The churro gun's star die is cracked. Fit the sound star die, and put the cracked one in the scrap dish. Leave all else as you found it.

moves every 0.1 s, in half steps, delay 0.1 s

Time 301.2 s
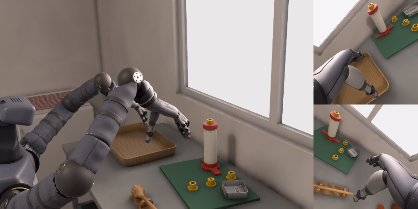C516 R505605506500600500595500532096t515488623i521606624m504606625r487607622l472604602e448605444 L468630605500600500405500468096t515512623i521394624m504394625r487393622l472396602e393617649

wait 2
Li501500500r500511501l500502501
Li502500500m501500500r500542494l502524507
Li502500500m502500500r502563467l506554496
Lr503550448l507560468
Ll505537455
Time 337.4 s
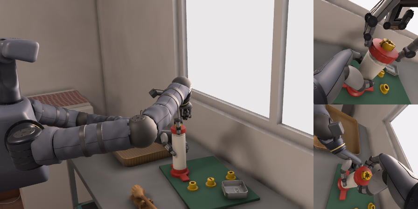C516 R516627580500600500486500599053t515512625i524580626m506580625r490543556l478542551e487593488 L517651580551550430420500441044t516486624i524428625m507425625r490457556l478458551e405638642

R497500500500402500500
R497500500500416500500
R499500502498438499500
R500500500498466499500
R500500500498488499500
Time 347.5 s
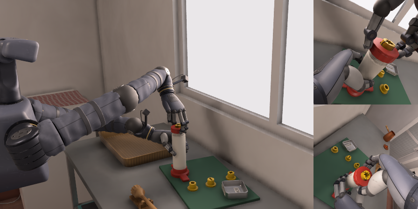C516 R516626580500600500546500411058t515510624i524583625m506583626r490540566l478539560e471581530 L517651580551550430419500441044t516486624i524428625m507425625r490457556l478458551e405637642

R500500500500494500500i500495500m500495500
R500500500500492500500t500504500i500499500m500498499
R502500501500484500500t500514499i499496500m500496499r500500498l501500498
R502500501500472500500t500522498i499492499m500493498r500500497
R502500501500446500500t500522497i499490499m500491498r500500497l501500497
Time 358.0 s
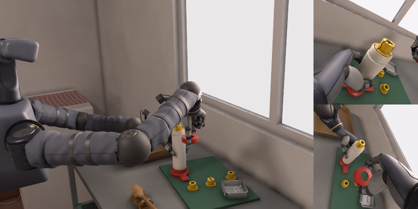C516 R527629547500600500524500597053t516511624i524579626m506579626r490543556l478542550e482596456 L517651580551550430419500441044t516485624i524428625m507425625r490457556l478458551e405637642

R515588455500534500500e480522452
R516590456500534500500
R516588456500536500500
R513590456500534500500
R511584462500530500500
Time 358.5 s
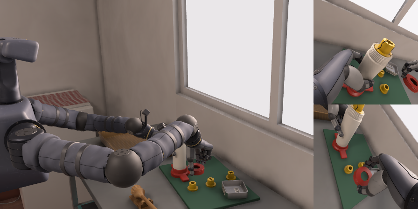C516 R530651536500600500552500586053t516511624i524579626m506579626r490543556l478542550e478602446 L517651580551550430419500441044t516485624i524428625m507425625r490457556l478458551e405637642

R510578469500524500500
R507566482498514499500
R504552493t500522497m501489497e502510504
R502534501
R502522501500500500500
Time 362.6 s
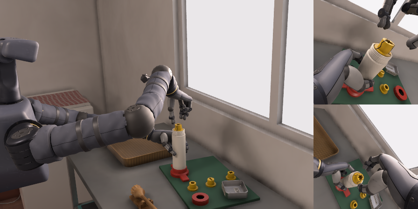C516 R516617580500600500564500577046t515516624i524577626m506577626r490540566l479539560e486584484 L517651580551550430419501441044t516485624i524428625m506425625r490457556l478458551e405637642

R502520501t500503500e500502494
R502520501t500504500i500496500m500497500
R502520501t501513498i499493499m500494498r500500497l500501498
R502518501t500501500i500501500m500500499r500500501l500501500 Lt503454483
Ri500502500m500502501r500500501l500500501
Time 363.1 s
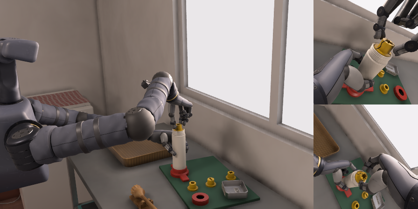C516 R517623580500600500564500577030t516526623i523570625m506570624r490540564l478539559e486586483 L517651580552550430419501441044t516485624i524428625m506425625r490457556l478458551e405637642

R500504500m500503501
hold
hold
R502500501500498500500t500504500i500496500m500496500
R502500501500496500500t500505500i500495500m500495500
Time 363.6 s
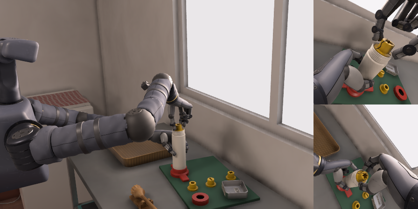C516 R516624580500600500563500578036t515522624i524572625m506572625r490540566l478539560e486586483 L517651580552550430419500441044t516485624i524428625m506425625r490457556l478458551e405637642

R502500501500496500500i500495500m500495500
R502500501500496500500t500504500i500495500m500495500
R500502500500496500500i500495500m500495500
R500502500500496500500t500503500i500495500m500495500
R502500501500496500500t500503500i500495500m500495500
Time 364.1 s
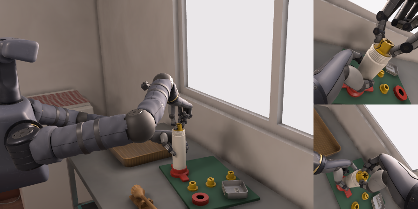C516 R516624580500600500560500580022t515527624i524564626m506564625r490540566l478539560e486587483 L517651580551550430419500441044t516485624i524428625m506425625r490457556l478458551e405637642

R503496500t500499500i500499500m500495500
R504476498500498500500t500505499i500498499m500498499l501500499
R512456492t501511497i499496498m500497498r500500497l501500497
R539464470500498500500t501516496i499493498m499496497
R568488445m499494497r500500497l501500497
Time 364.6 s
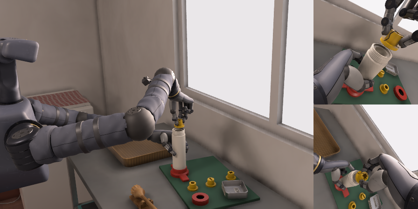C516 R518617579501600500559500581020t515528624i524563625m507563625r490540564l479539558e486585483 L517651580552550430419500441044t516485624i524428625m506425625r490457556l478458551e405637642

R583514434500496503500i499492498r500500497l501500497e500516466
R583532434m500493498r500500497e500518469
R575548440500496500500r500500497l500500498
R569562446r500500497l500500498
R564572449500498500500
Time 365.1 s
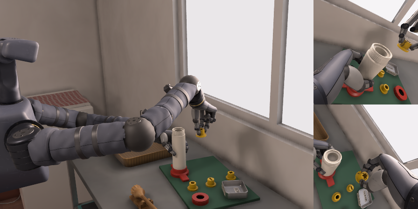C516 R541626560499600500556500583019t515529624i524562625m506562625r491540559l479539554e486592474 L517651580552550430419500441044t516485624i524428625m506425625r490457556l478458551e405637642

R561576452500496500500r500501498l500501498
R561578452 Lt502454483m500522493
R560580451500498497500
R559578453500496497500r499501499l500501499
R557574454500496500500
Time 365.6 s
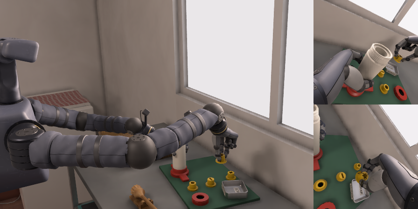C516 R557648546500600500553500585019t515529624i524562625m506562625r490541557l479540552e487604473 L517651580552550430420500441044t515485624i524428625m506425625r490457556l478458551e405637642

R548562462
R535546474500498500500r500501499l500501499
R519524487
R505508497
hold
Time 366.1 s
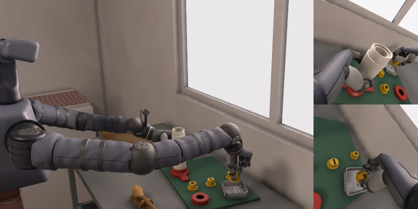C516 R565658540499600500552500586019t515529624i524562625m506562625r490542556l478542551e487609478 L517651580551550430420500441044t515485624i524428625m506425625r490457556l478458551e405637642

hold
R498522499e498500493
R497542495498500499500e496514489
R497548495e495520490
R498544499
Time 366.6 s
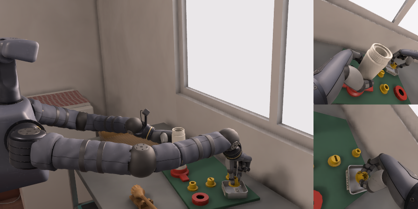C516 R564665539500600500552500586019t515529624i524562625m506562625r490542556l478542551e487612476 L517651580551550430420500441044t515485624i524428625m506425625r490457556l478458551e405637642

R499534502
R500522503
R502510501
hold
hold
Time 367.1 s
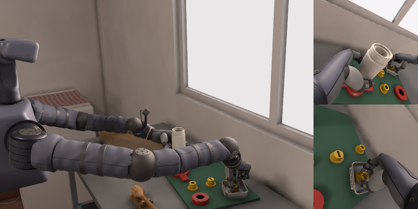C516 R564670539500600500552500586019t515529624i524562625m506562625r490542556l478542551e486614477 L517651580551550430420500441044t515485624i524428625m506425625r490457556l478458551e405637642

Rt502510498i499494499m500495498r500501500
R500498500t501504499i500498499m500498499
R500496500t500499500i500501500m500501500r500499500
R501492498t500498500i500502500m500502500r500499500
R502474501t500497500i500503500m500503500
R502456504500502500500t500496500i500504500m500504500
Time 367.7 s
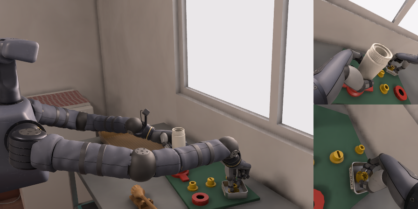C516 R564669539500600500552500586023t515527624i524564626m506564626r490542556l478542551e486614477 L517651580551550430420500441044t515485624i524428625m506425625r490457556l478458551e405637642

R502450520500512500500i500505500m500505500r500500503l501498502
R504456535500522500500t500499500m500504500r500499503l501498505
R504474551500528500500r500499507l500499504
R506494558500532500500l499501504
R506502560500534500500i499500500l500499504
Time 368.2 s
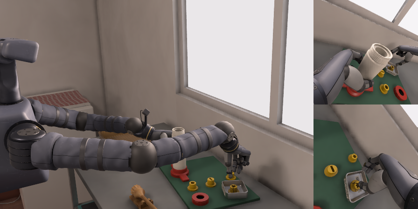C516 R565658548500600500566500575031t515523624i524569626m506570625r490541562l478540555e487608482 L517651580551550430420500441044t515485624i524428625m506425625r490457556l478458551e405637642

R508502559500536500500r500500502l501499504
R508502559500536500500r500500502e496484560 Lt504454483
R506504558500532500500
R507502548501526498500r500500501
R504502532500520500500
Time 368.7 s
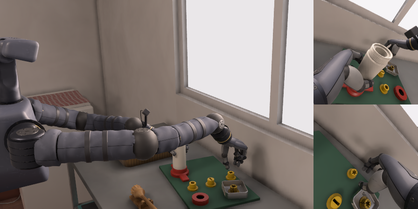C516 R566659563500600500586500551031t515523624i523570626m506570625r490541565l479539559e487605498 L517651580551550430420500441044t515485624i524428625m506425625r490457556l478458551e405637642

R503500518500512500500
hold
hold
hold
R500516500t500497500i500504500m500504500
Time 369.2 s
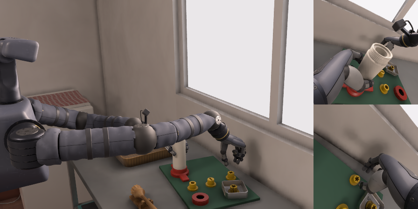C516 R567659567500600500590500544031t515523624i523570626m506570625r490541565l479539559e486605501 L517651580551550430420500441044t515485624i524428625m506425625r490457556l478458551e405637642

R498532499
R500536500
R501534498
R500532500
R500526500
